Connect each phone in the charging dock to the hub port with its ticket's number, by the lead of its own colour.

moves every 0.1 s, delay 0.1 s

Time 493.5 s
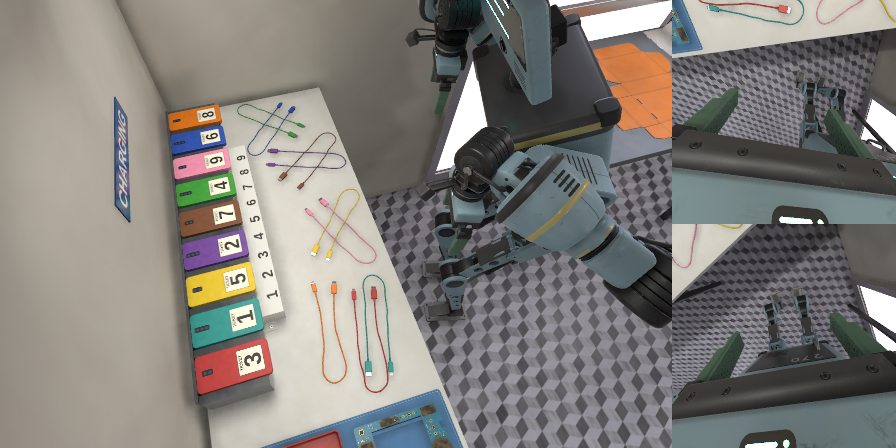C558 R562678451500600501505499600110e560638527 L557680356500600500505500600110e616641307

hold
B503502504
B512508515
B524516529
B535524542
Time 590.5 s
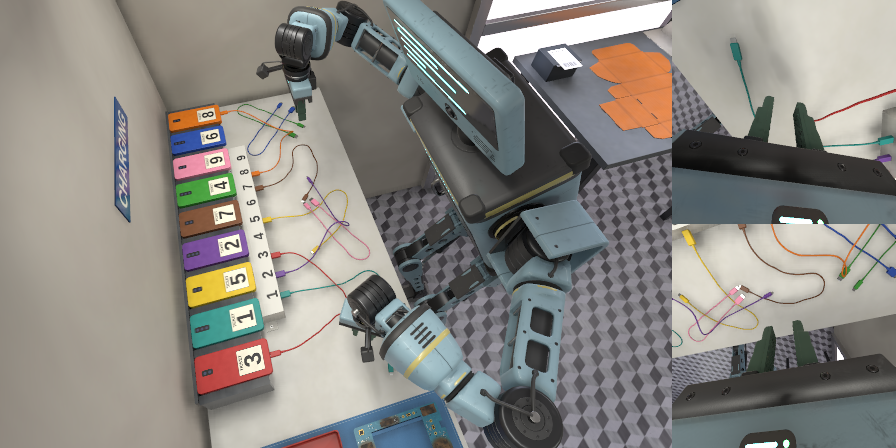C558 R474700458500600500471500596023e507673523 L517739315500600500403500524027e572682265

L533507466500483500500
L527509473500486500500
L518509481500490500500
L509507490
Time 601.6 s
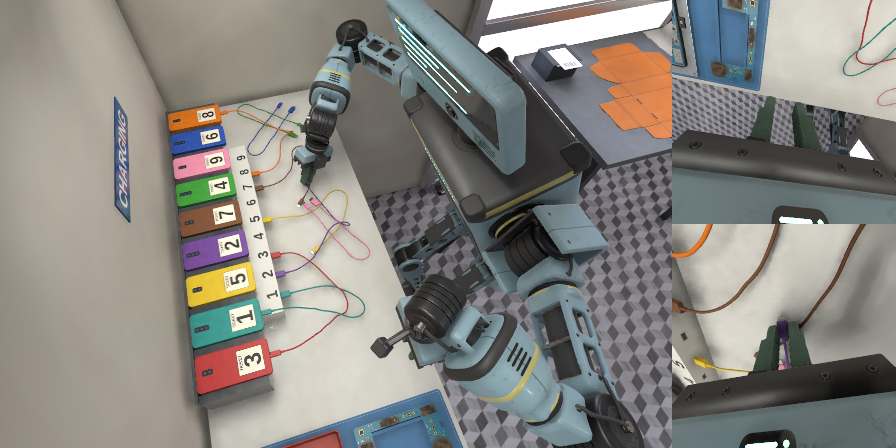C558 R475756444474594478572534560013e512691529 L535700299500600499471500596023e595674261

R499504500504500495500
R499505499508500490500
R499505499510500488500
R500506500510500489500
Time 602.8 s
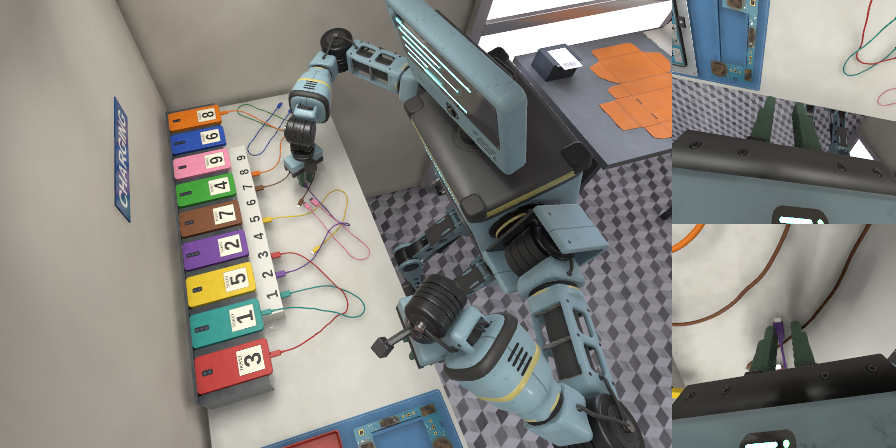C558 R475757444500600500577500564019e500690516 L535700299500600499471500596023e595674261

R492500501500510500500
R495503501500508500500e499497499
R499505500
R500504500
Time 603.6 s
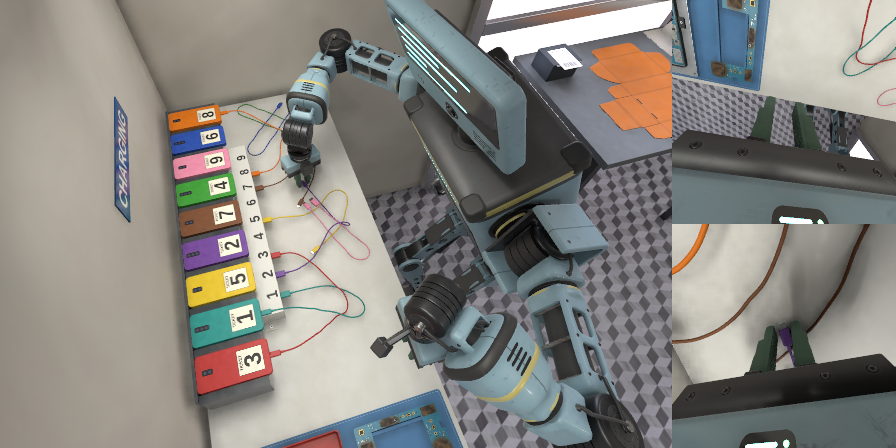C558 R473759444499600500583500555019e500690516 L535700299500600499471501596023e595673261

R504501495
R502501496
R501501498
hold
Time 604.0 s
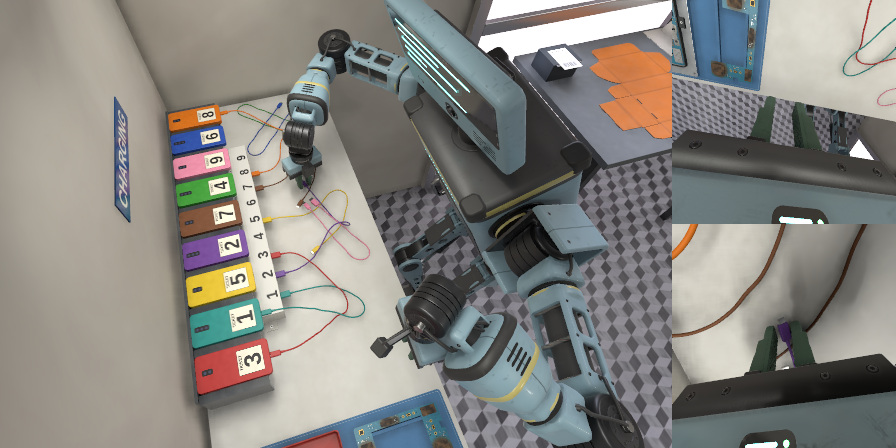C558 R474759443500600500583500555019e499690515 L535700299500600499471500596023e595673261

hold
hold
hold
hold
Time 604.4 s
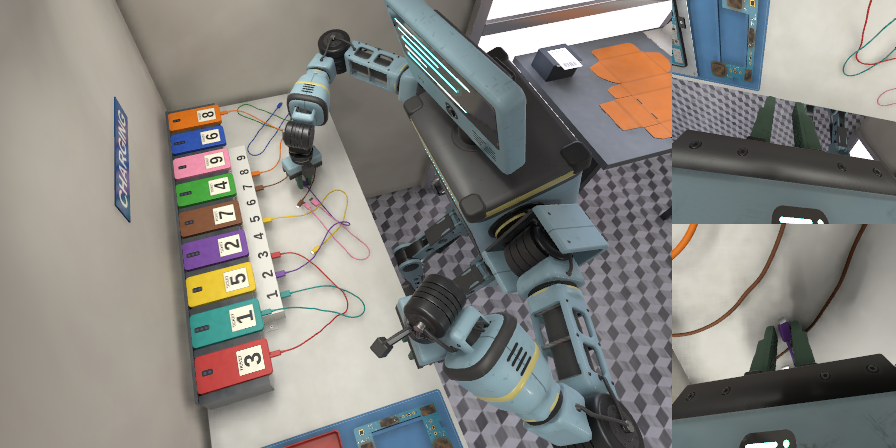C558 R474759443500600500583500555019e499690515 L535700299500600499471500596023e595673261

hold
hold
hold
hold
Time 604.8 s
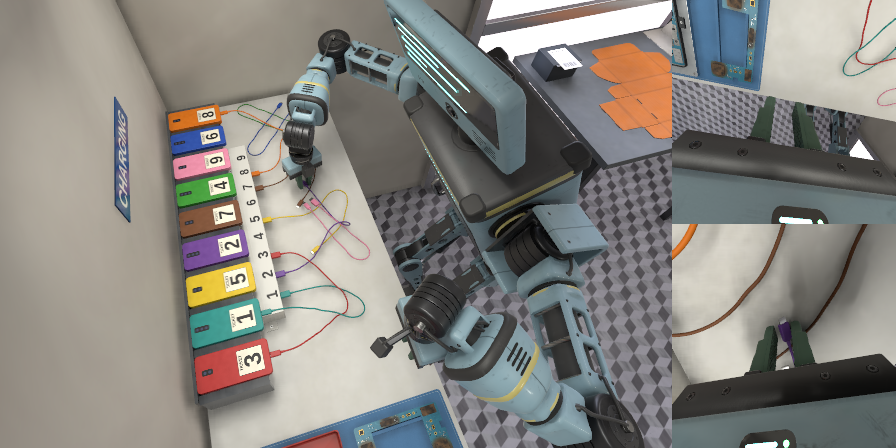C558 R474759443500600500583500555019e499690515 L535700299500600499471500596023e595673261

R501501499499500501500
R501498499495500506500
R501496499491500512500
R500496501489500516500
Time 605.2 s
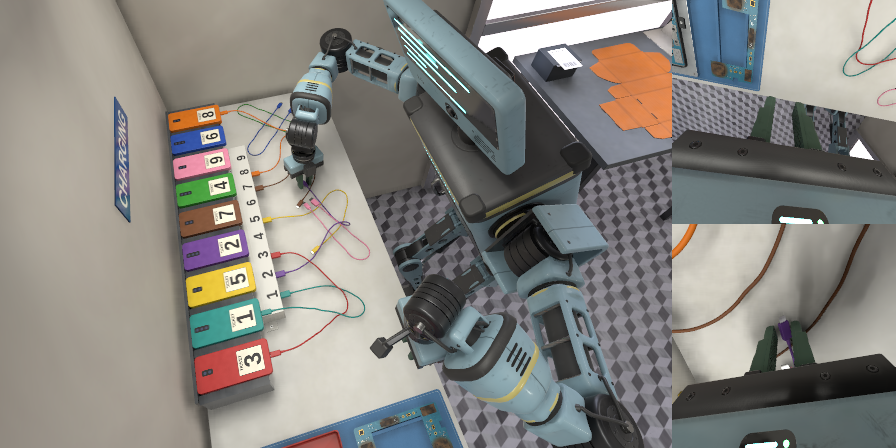C558 R474758442493600495583508555019e500690516 L535700299500600499471500596023e595673261

R500497501489500516500
R500499500493500509500
R500499499498500503500
hold
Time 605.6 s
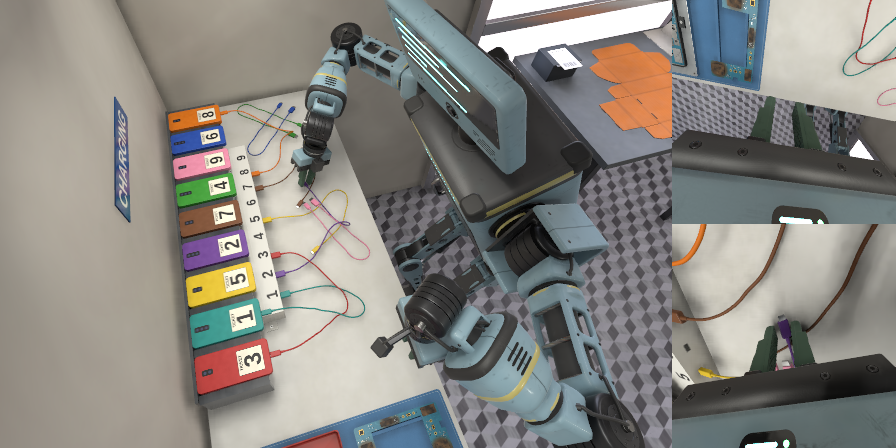C558 R474757443475595483579530553019e508691525 L535700299500600499471500596023e595673261

hold
hold
hold
R499501501
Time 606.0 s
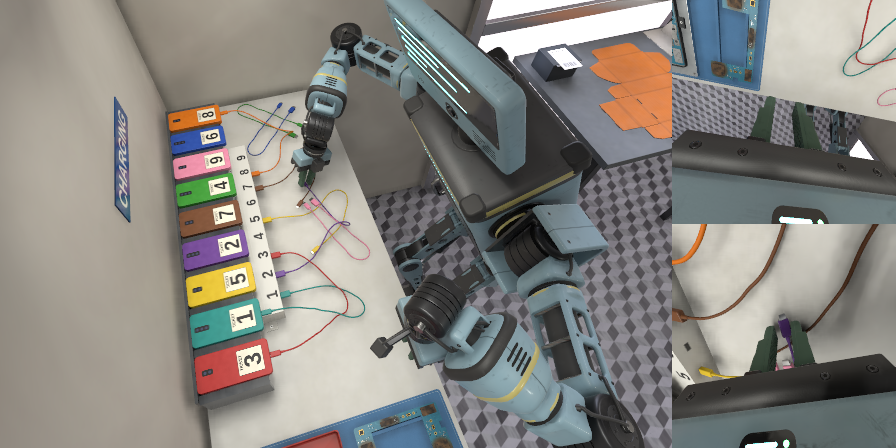C558 R474757442475595483579530553019e508691525 L535700299500600499471500596023e595673261

hold
hold
hold
R500500500500500500497
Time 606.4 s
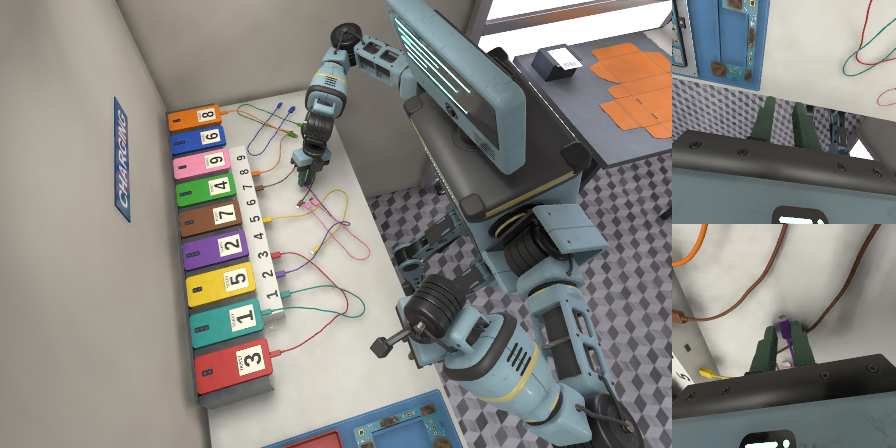C558 R474757443475595484579530553019e508691525 L535700299500600499471500596023e595673261

hold
R500500500500500500497
hold
R500500500500500500497
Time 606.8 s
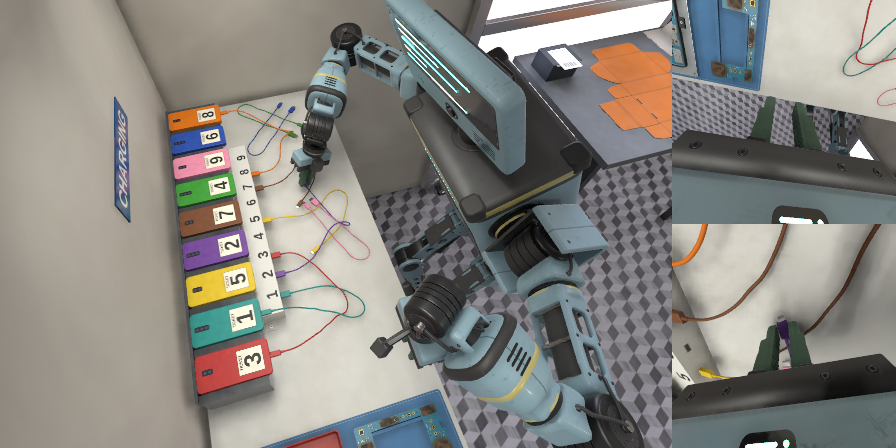C558 R474757443475595484579530553014e508691525 L535700299500600499471500596023e595673261

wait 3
R500502500504500494500
R500503500507500489500
R500505500508500488500
R500506500508500488500
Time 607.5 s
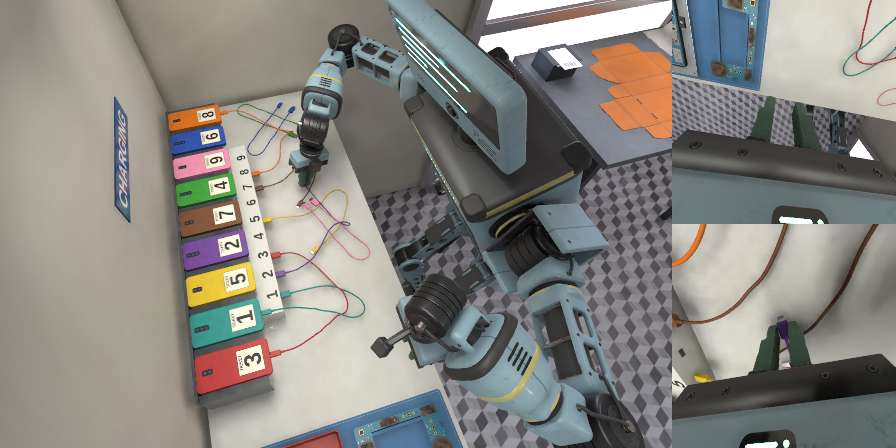C558 R474757443483598489581520554013e505691522 L535700299500600499471500596023e595673261

R500505500507500490500e486497484
R500504500505500492500
R500504500503500495500
hold
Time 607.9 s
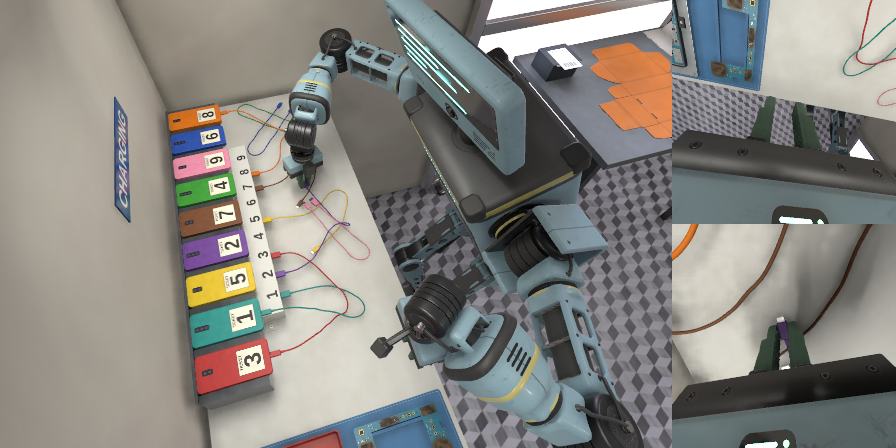C558 R474758443498600499583502555012e499690515 L535700299500600499471500596023e595674261

hold
R500502501500500500494
R500501501500500500494
R500500501500500500494
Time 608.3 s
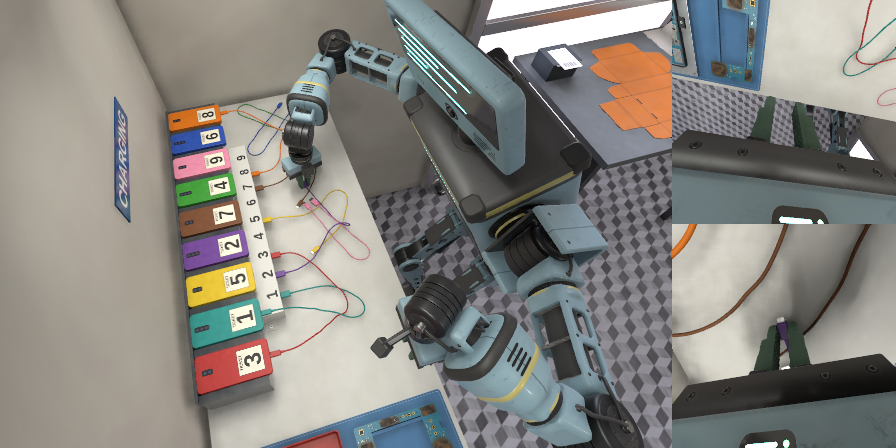C558 R474759443500600500583500555012e499690515 L535700299500600499471500596023e595674261

hold
hold
hold
R500501499
hold
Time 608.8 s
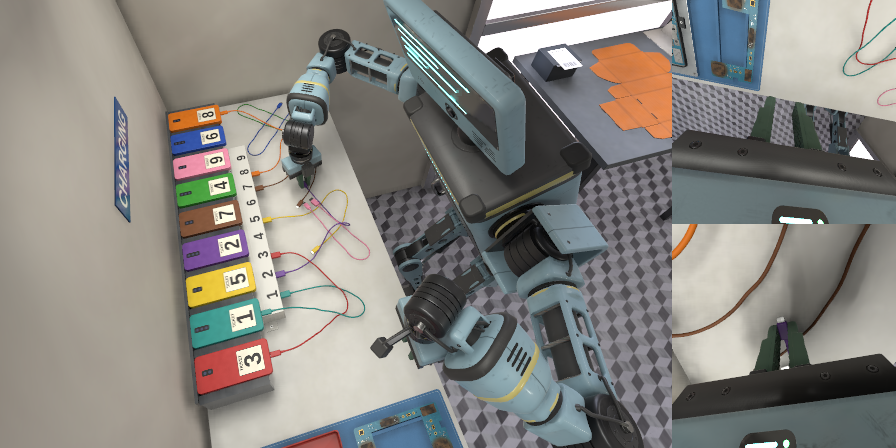C558 R474758443500600500583500555011e499690515 L535700299500600499471500596023e595674261

hold
hold
R500487500
R500471499500499500500
R500459494500494500500
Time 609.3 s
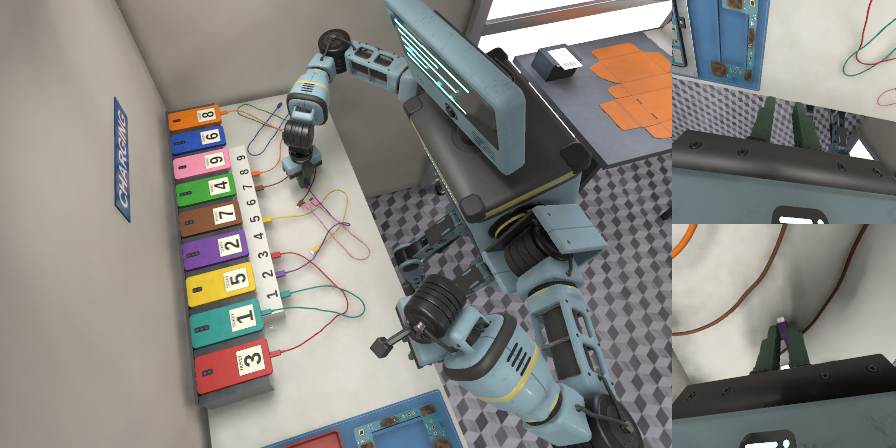C558 R474756443500600500583500555011e499689515 L535700299500600499471500596023e595674261

R500454486500488500500
R500454476500481500500e487479480
R500458468501475500500e483479472
R499465461501472500500e481481465
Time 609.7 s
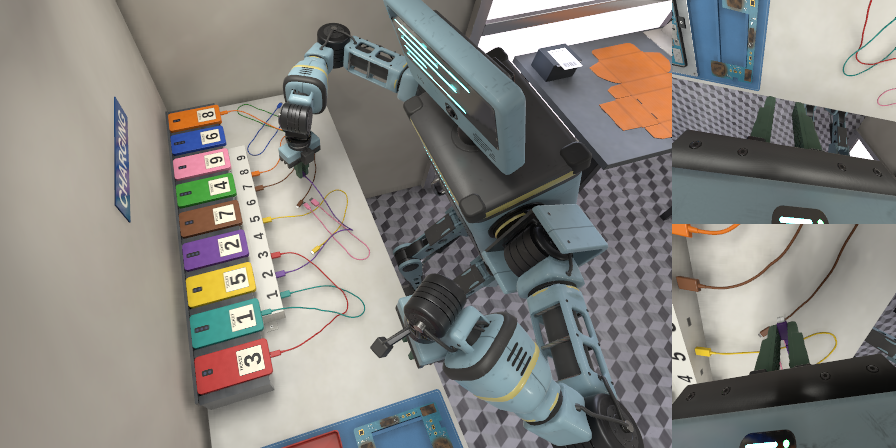C558 R474737437500600499572500569011e496682511 L535700299500600499471501596023e595674261

R499471456500472500500
R497479452499474500500
R496486449499476501500
R496492448500477501500
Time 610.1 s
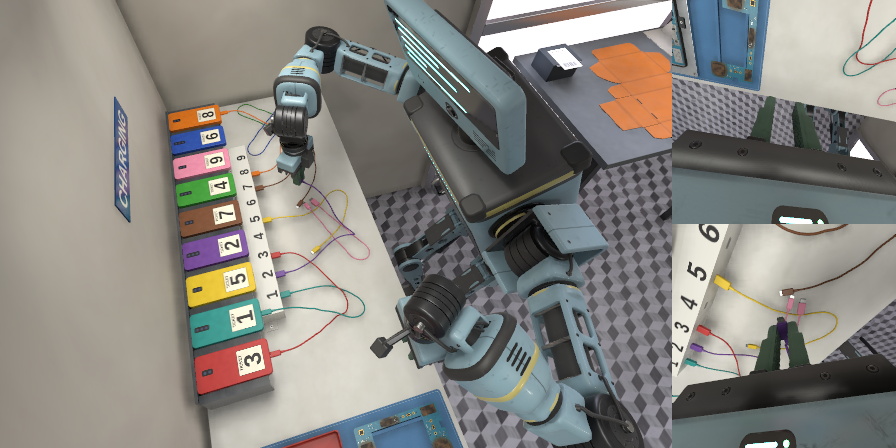C558 R473724418500600500538500593011e488675493 L535700299500600499471501596023e595673261

R496494447500478501500
R495495447500479500500e494495449
R493497449499479500500e497497448
R486505457499478501500e500501457
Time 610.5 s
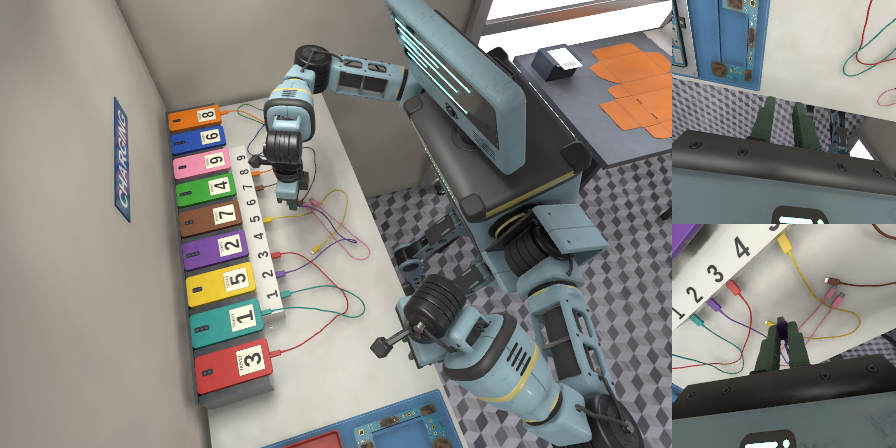C558 R471721394500600500504500600011e483673470 L535700299500600499471501596023e595674261

R477515467499478501500
R467525482499484501500
R462531494500492501500
R463525498500497501500
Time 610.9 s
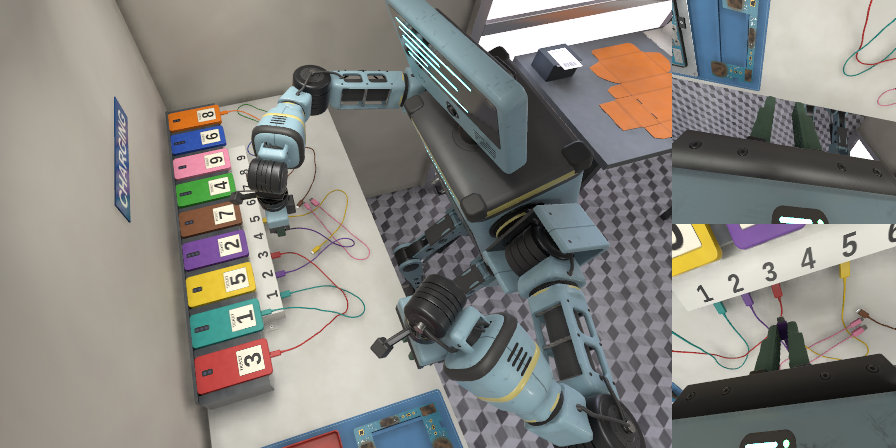C558 R462726379500600500474500597011e483676454 L535700299500600499471501596023e595673261

R469515495
R482507496
hold
hold
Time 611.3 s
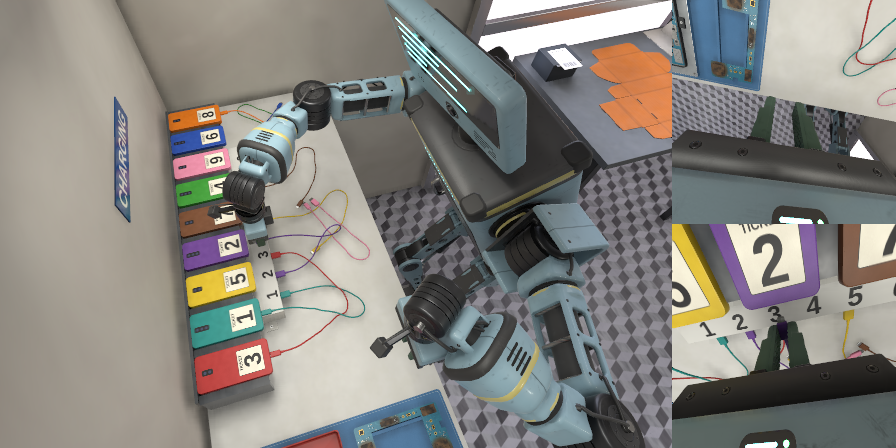C558 R449734377500600500471500596011e484681447 L535700299500600499471501596023e595673261

hold
hold
hold
R495501502
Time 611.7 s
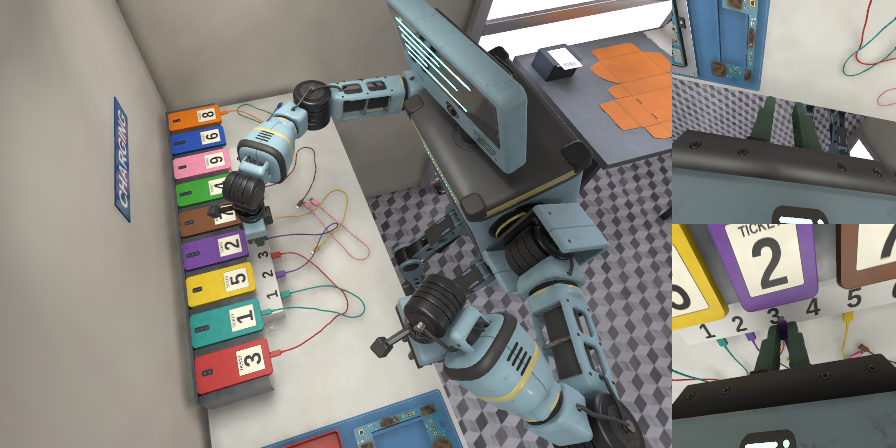C558 R449734378500600500471500596011e484681447 L535700299500600499471500596023e595673261

R490501503
R490501501
R492500499
R492500497500500501500
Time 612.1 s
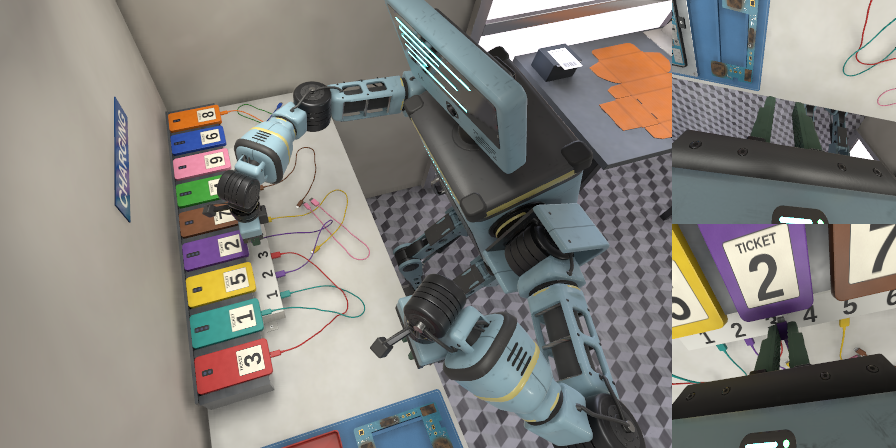C558 R446734378500600500471500596011e484681446 L535700299500600499471501596023e595673261

R491500497
R487501496498500503500
R484501495
hold
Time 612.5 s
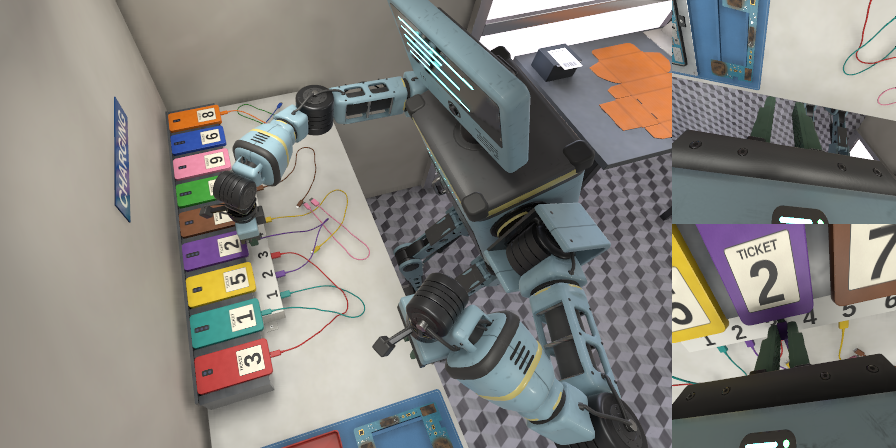C558 R445734378501600501471500596011e485682443 L536699299499600499471501596023e595673261

hold
R489501497498500504500
R494500499499500503500
R495500499499500502500
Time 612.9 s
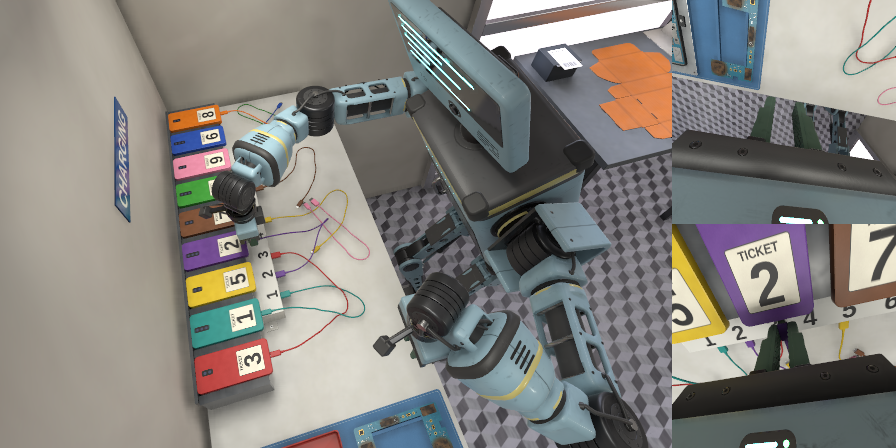C558 R445734378501600501471500596011e485682442 L536699299499600499471501596023e595673261

hold
hold
R500500500
R505500501e497496511
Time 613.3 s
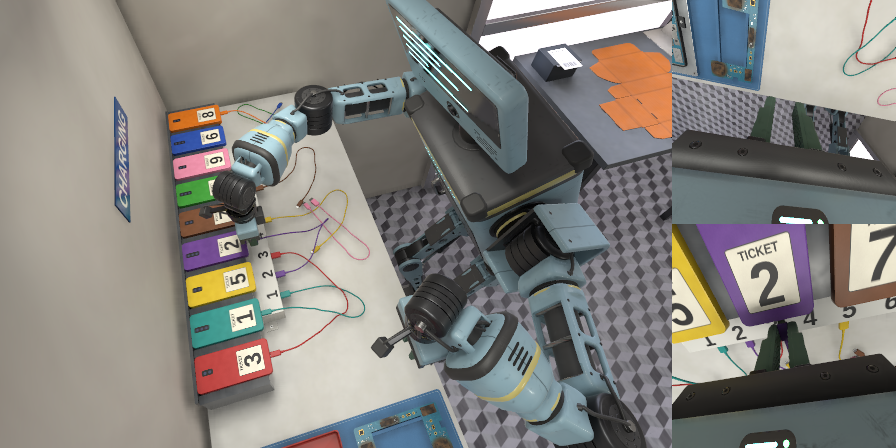C558 R445734378501600501471500596011e485682443 L535700299499600499471500596023e595673261

R506500501
hold
hold
hold
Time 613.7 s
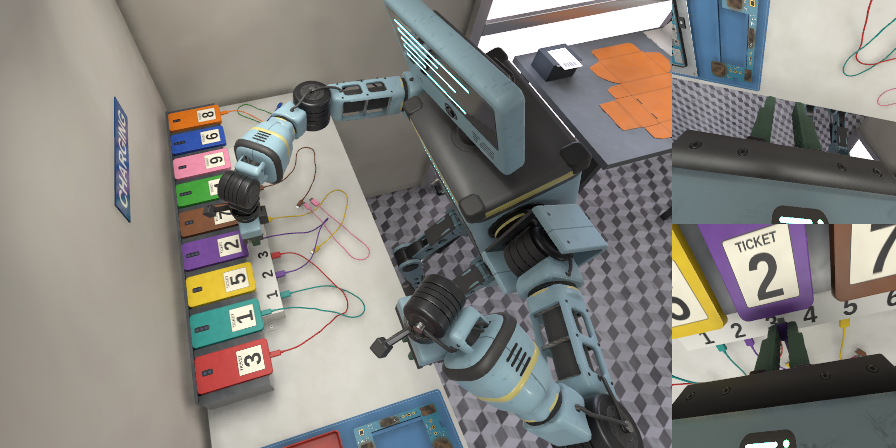C558 R446734378499600500471500596011e484681446 L535700299500600499471500596023e595674261

hold
R500500499
R497500498
R494500497
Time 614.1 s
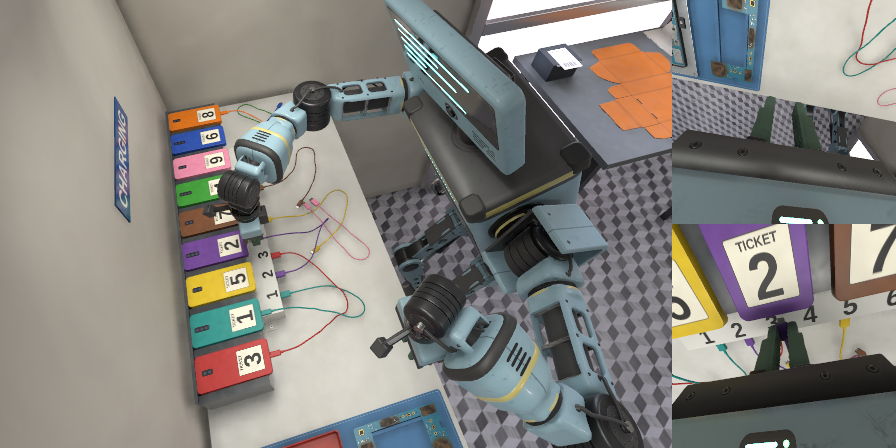C558 R446734378500600500471500596011e484681446 L535700299500600499471500596023e595674261

R492500497
R491501498499500501500
R489501497499501503500
R487501497
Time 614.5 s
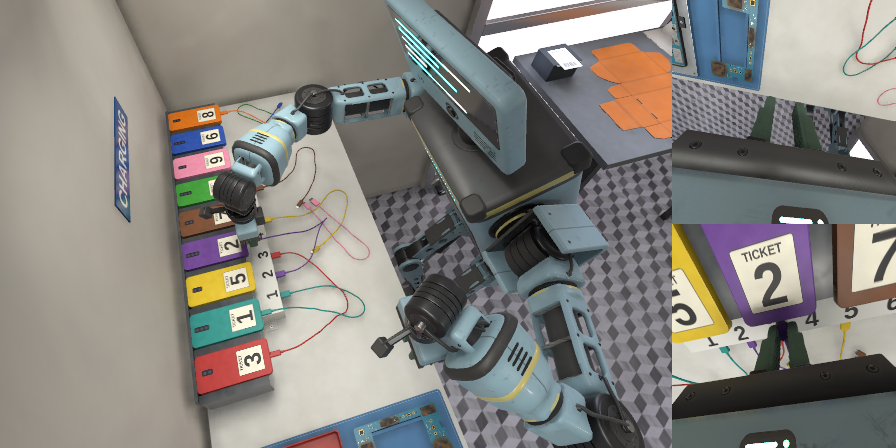C558 R445734377501600500471500596011e485681443 L535700299499600499471500596023e595674261

R487501497499500503500
R491501498
R496501499499501502500
R500500501499501500500
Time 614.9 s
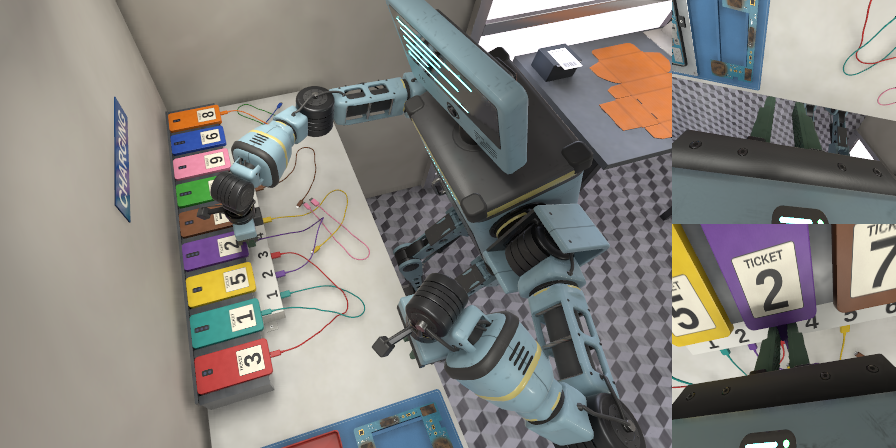C558 R443734377500600500471500596011e485681441 L535700299499600499471501596023e595674261

R501500501
hold
hold
hold
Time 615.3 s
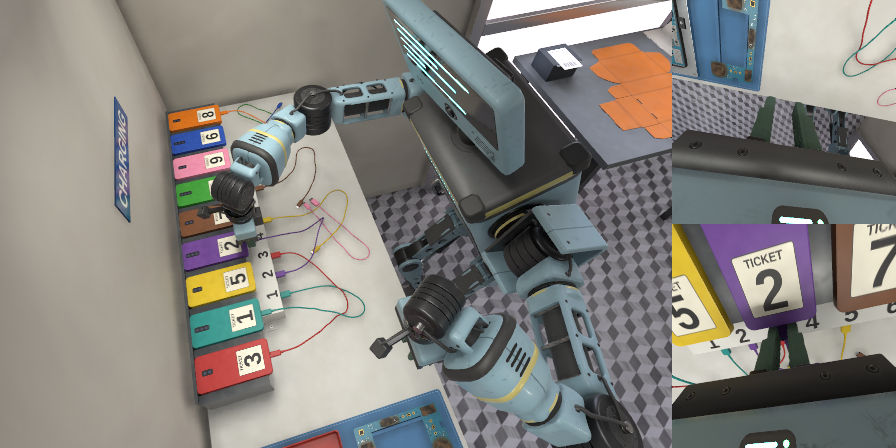C558 R443734377500600499471501596011e484681443 L535700299500600499471500596023e595674261

hold
R500500500501500500512
hold
R500500500500500500500
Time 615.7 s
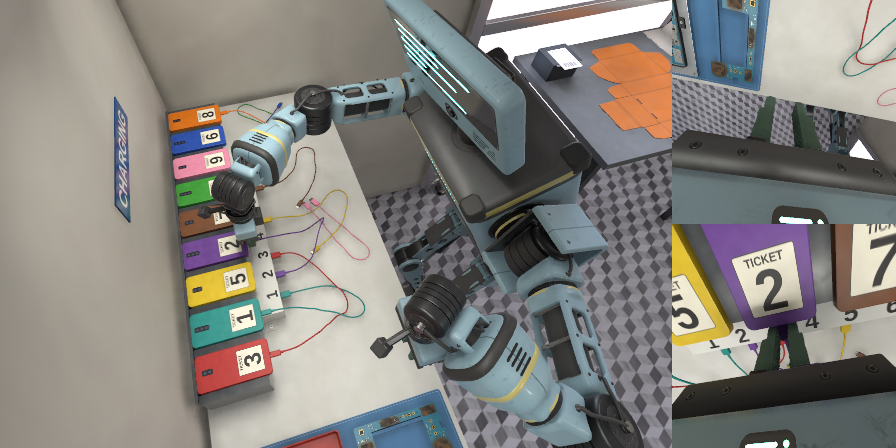C558 R444734377500600500472500596018e485681443 L535700299500600499471500596023e595674261

hold
R501499500
R504489501500499500500
R509480503500498500500
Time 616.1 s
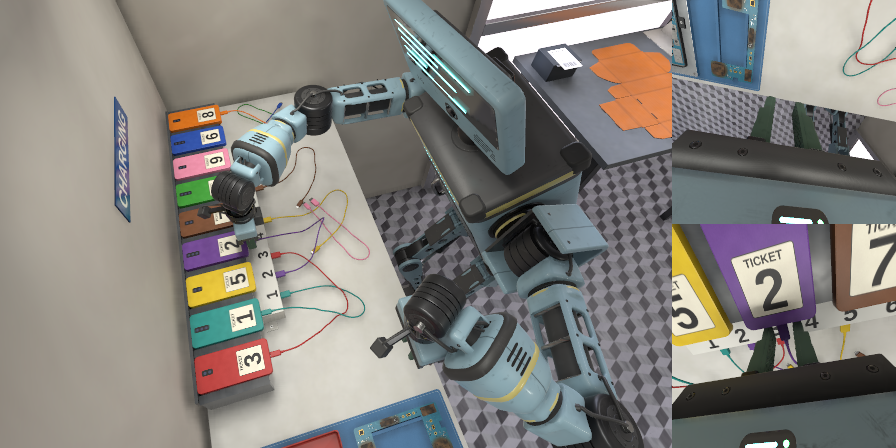C558 R444734377500600500472500596023e485681443 L535700299500600499471500596023e595674261

R523486506500493500500e497490522
R538498510500488500500e495496532
R545507513500486500500e495501533
R545513513500485500500
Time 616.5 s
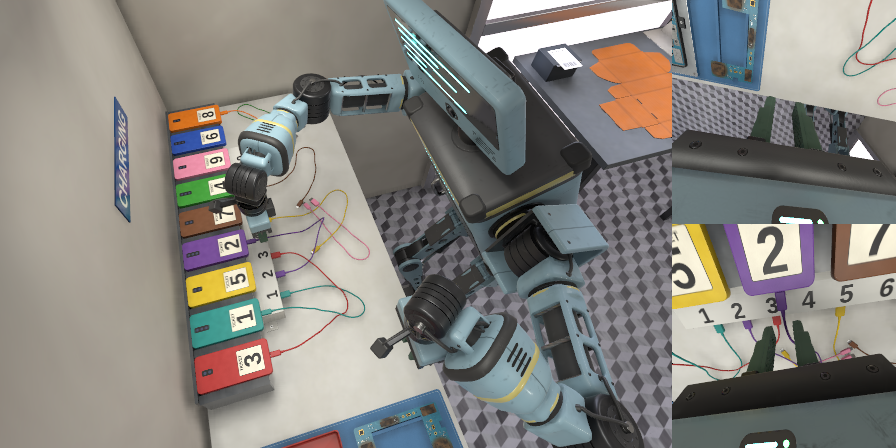C558 R454729380500600500462500592023e483678452 L535700299500600499471500596023e595673261

R546516512500485499500
R546515512500485499500
R545516512501486499500
R542517511501486500500e500506512
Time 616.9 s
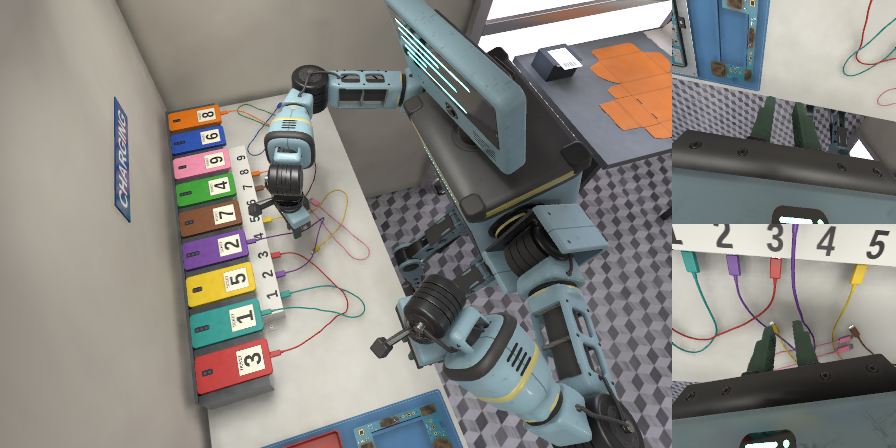C558 R474735385499600499442500581023e482681463 L535700299500600499471500596023e595673261

R532519509500489500500e500506507
R520518506500494499500
R510512502500497499500
hold
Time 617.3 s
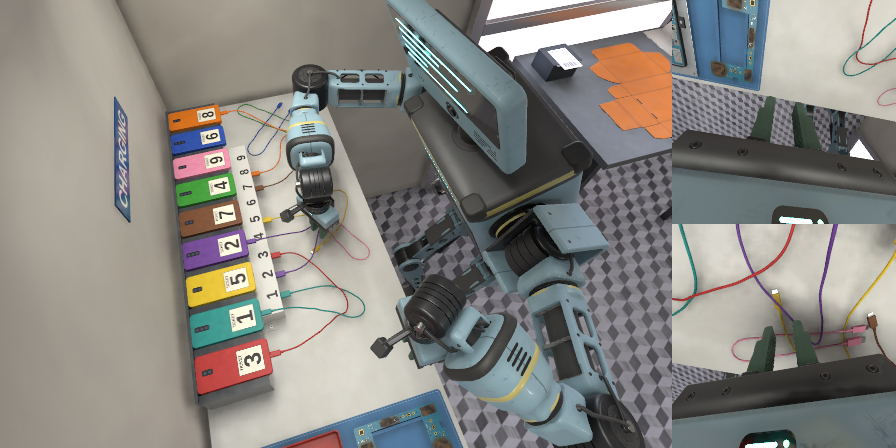C558 R488743389500600500430500571023e482684466 L535700299500600499471500596023e595673261

hold
hold
hold
R503512502500500500492
R506525504
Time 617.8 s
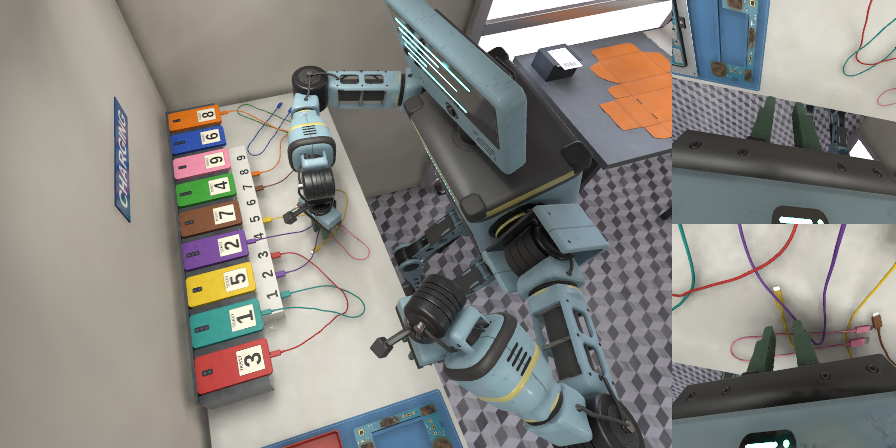C558 R489743389500600500429500570023e482685466 L535700299500600499471500596023e595673261

R506531504500499500500
R504530502
R502523501
R500513500
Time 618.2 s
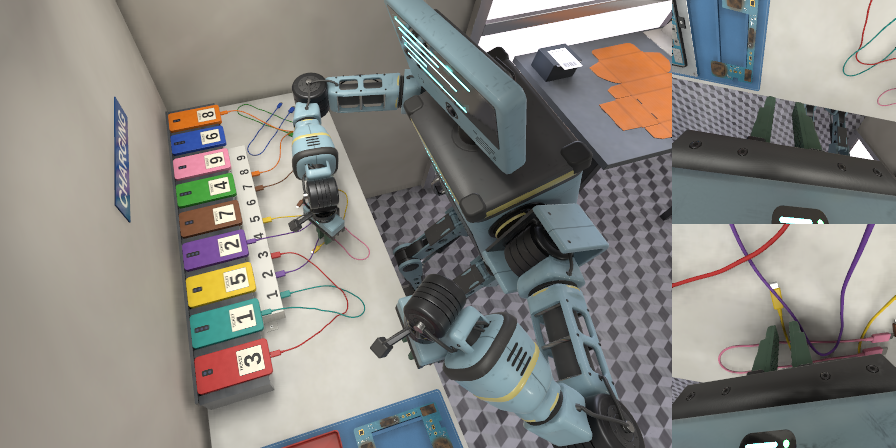C558 R491756390500600500428500570015e482692467 L535700299500600499471500596023e595673261

R500506500
hold
hold
R500503500500500499497
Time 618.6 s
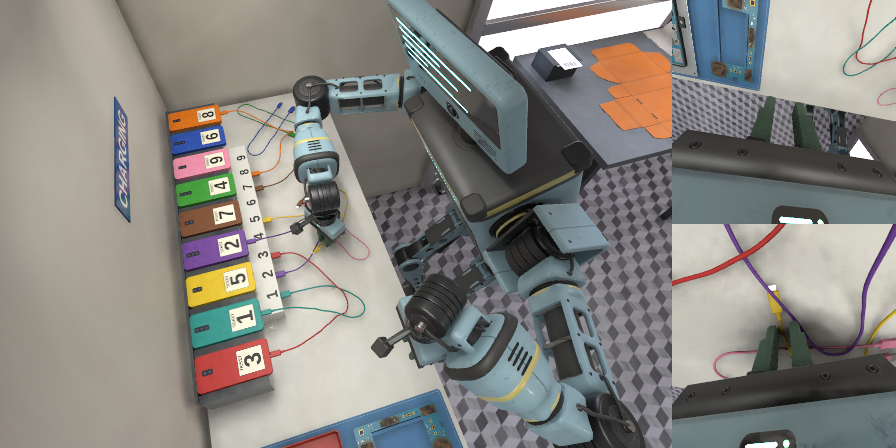C558 R491758391499600500428499570015e482693467 L535700299500600499471500596023e595673261

R500501500500500499496
hold
R501501499500500499497
hold
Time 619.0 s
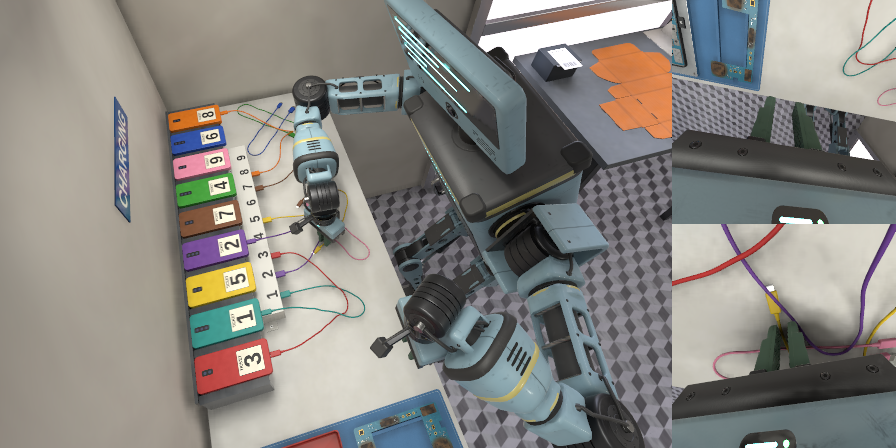C558 R491758391499600500428499570007e482693467 L535700299500600499471501596023e595673261

R501502500500500499497
hold
hold
hold
R502490500500495500500e499491501
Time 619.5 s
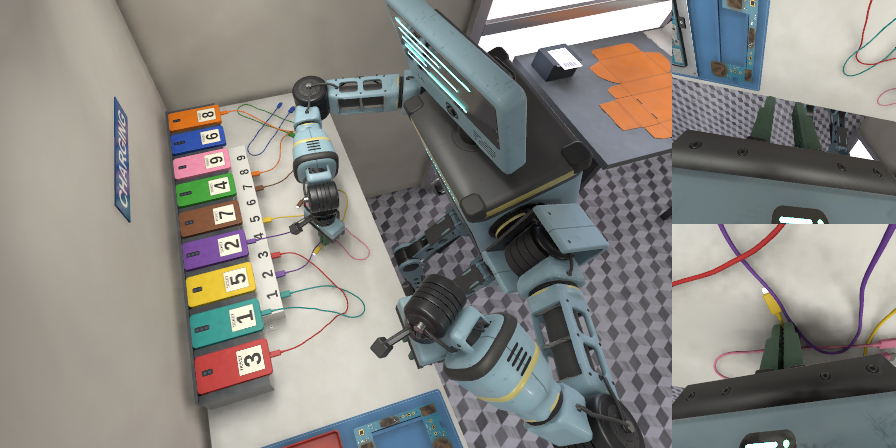C558 R491758391500600500428500570003e482693467 L535700299500600499471500596023e595673261

R505481500500488500500e499487500
R508484499500476500500e499489500
R512493499500466500500e499494499
R513498499500461500500e500498497
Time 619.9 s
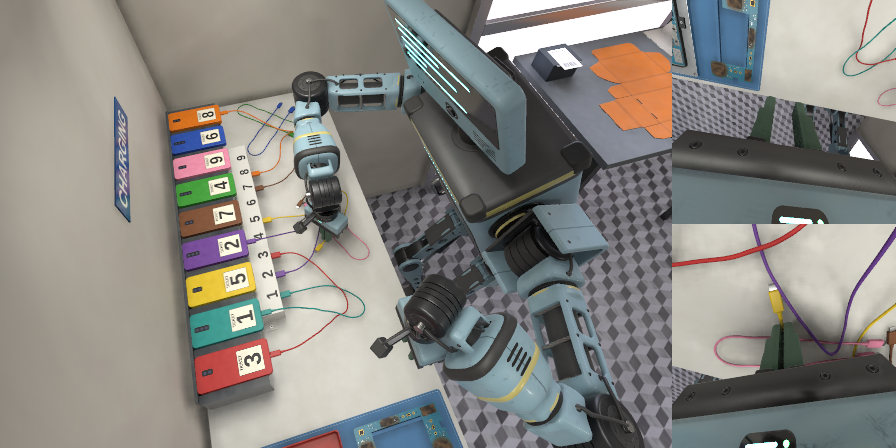C558 R493752390500600500416500554003e482689467 L535700299500600499471500596023e595673261

R513500500500461500500e500498497
R513500500500461500500e500498497
R512501500500460500500e500499497
R512500499500460500500e500498496
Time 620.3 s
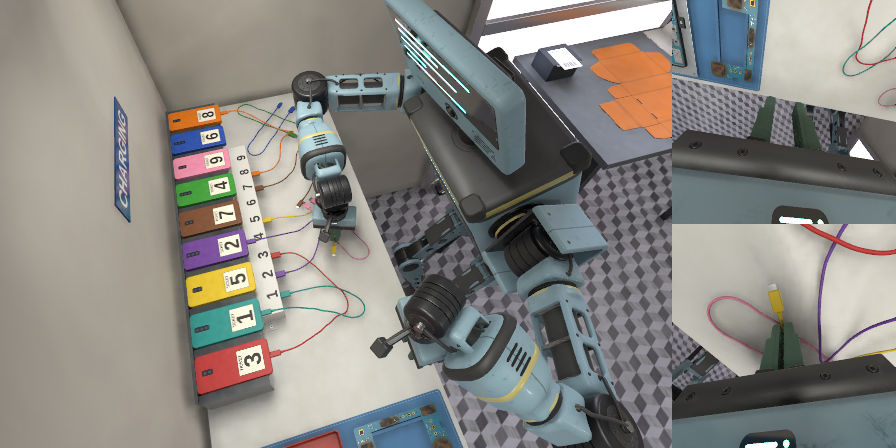C558 R499752390500600500400500498003e482688465 L535700299500600499471500596023e595674261

R512504500500463500500e500500496
R509513500500473500500
R505520500500484500500
R502515500
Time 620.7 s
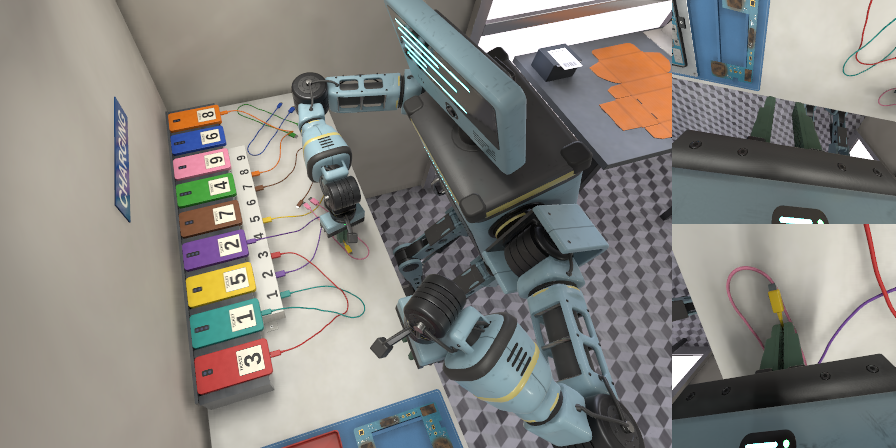C558 R503755390500600500415500447003e482689464 L535700299500600499471500596023e595673261

hold
R500503500500500500500
hold
hold
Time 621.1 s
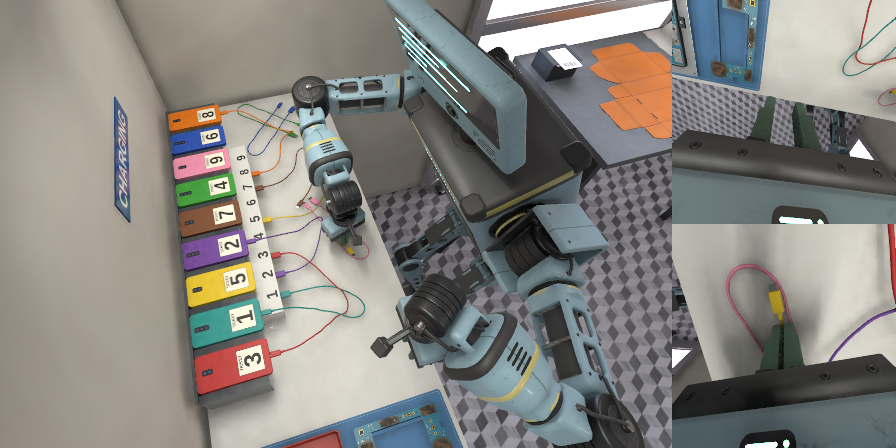C558 R504758390500600500419500442003e482691463 L535700299500600499471501596023e595673261

R500502500500500500522
hold
hold
hold
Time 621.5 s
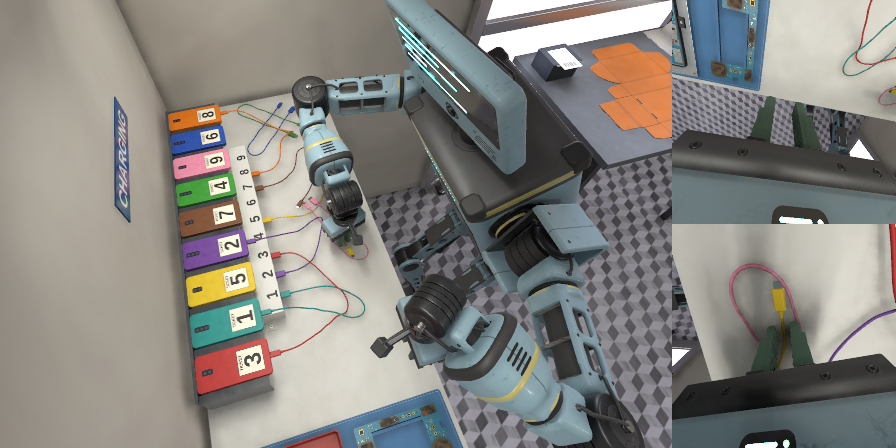C558 R504758390500600500419500441024e482691463 L535700299500600499471500596023e595673261

R499500500
R500489500
R500475501500503500500
R498464505500511500500
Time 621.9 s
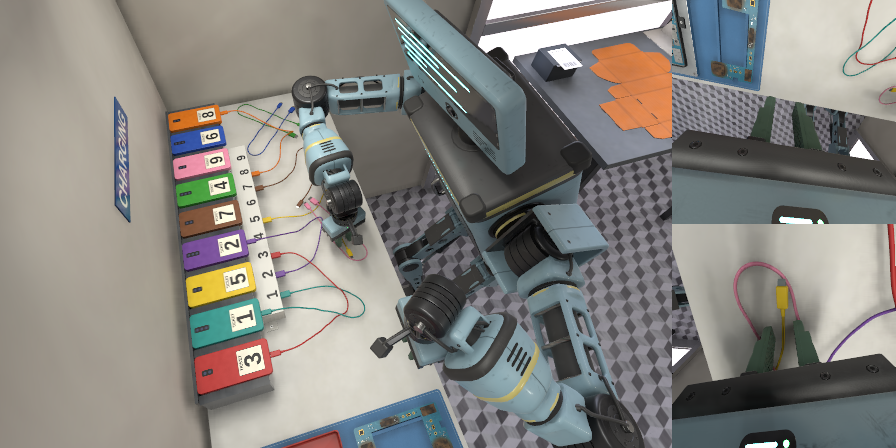C558 R504756390500600500419500442025e482690463 L535700299500600499471500596023e595673261

R496462509500521500500
R491475512500531500500e501484514
R487491514500537499500e501492518
R486498515500539499500e501499520
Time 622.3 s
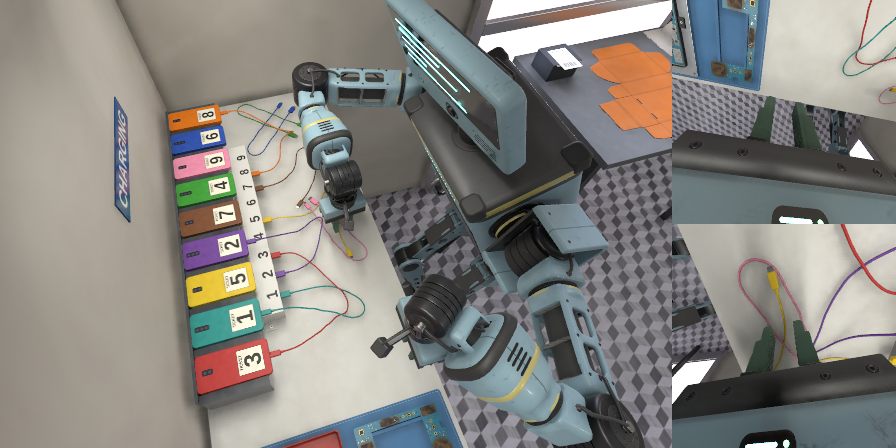C558 R502742394499600500405499469025e482682468 L535700299500600499471500596023e595673261

R486499515500540499500e502499518
R487499515500540500500e503498516
R486499515500541500500e503498517
R486499515500541499500e503499517
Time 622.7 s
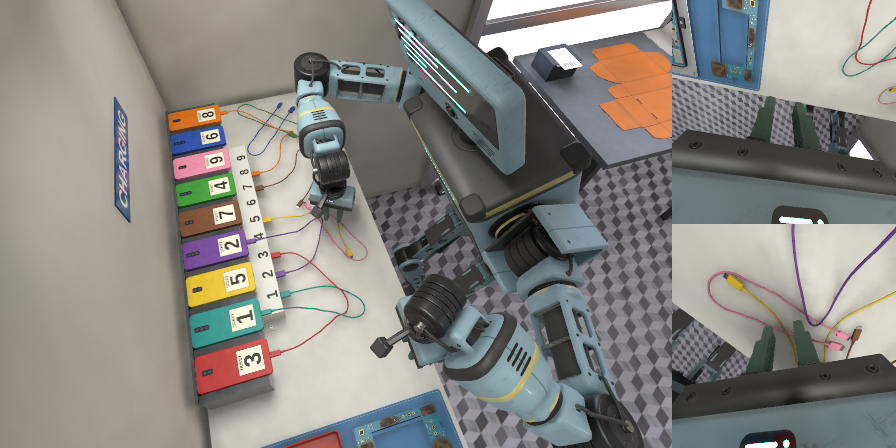C558 R496741400500600499404500528025e483681477 L535700299500600499471500596023e595673261

R486499515500540499500e503501516
R486499515500539500500e504498516
R486499515500540499500
R486498514500540499500
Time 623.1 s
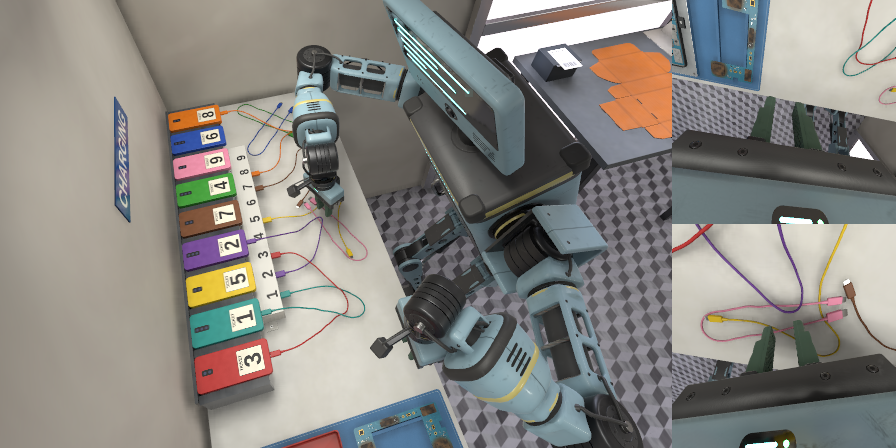C558 R490741407500600499438500579025e484681484 L535700299500600499471500596023e595674261

R487500515501540499500
R487499515501540500500
R486499515500541500500e505497514
R486498514500540500500
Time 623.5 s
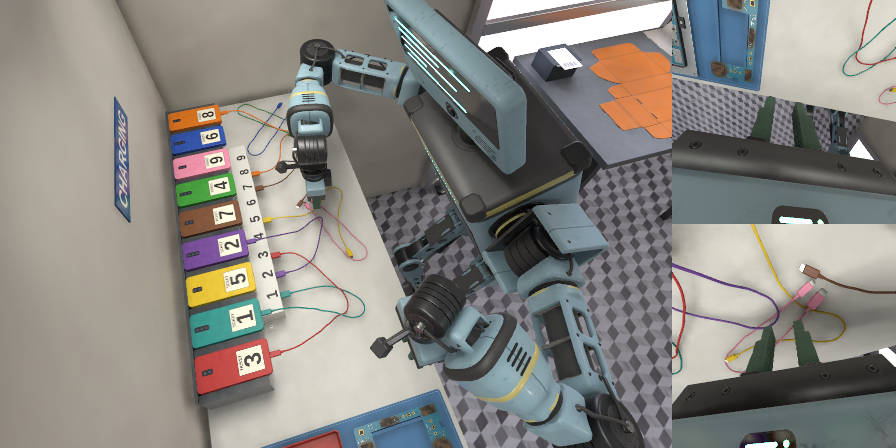C558 R484740414500600500495500600025e486681491 L535700299500600499471500596023e595673261

R486498514500540500500
R486499515500540500500
R487501514500538499500
R490508511500530499500e504500510
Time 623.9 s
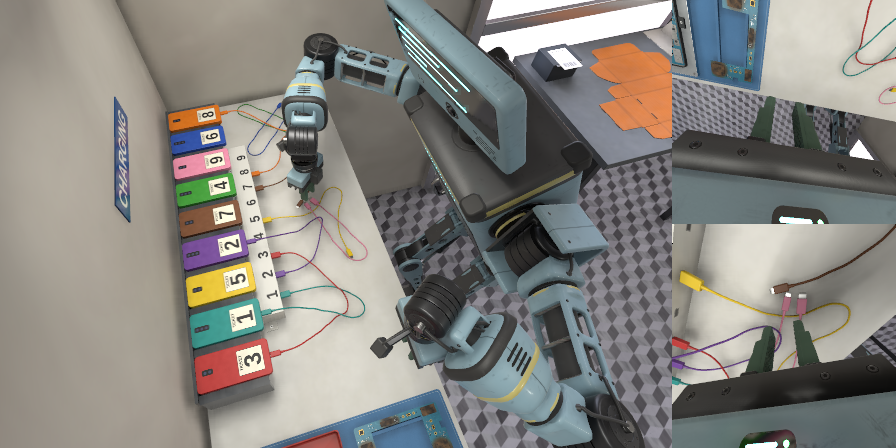C558 R478739420500600500554500584025e489681497 L535700299500600499471500596023e595673261

R493514507500520500500e502503505
R496510503500510501500
R499504501500503500500
hold
